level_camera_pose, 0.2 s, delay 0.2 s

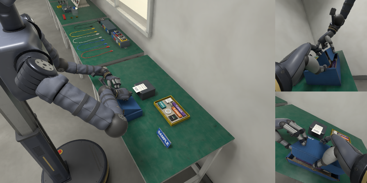R -96 847 818, -4 96 29, 87 -11 47, 85, tips 15 -4 125, 24 96 127, 6 95 125, -9 40 61, -21 39 55. L -150 859 895, 30 54 -79, -52 78 34, 45, tips 16 -19 124, 24 -81 126, 7 -77 125, -9 -41 61, -22 -41 55. Base. Camera 1753, 0 69 72, 100 -1 0
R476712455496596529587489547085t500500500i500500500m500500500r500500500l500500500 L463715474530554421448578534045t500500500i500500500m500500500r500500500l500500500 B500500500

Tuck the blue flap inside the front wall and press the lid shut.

R475715454504594533587480546085t500501499i500500499m500502500r499501504l500500503 L462716473524561425447573543035t500494500i500505499m499505499r499500503l501501503
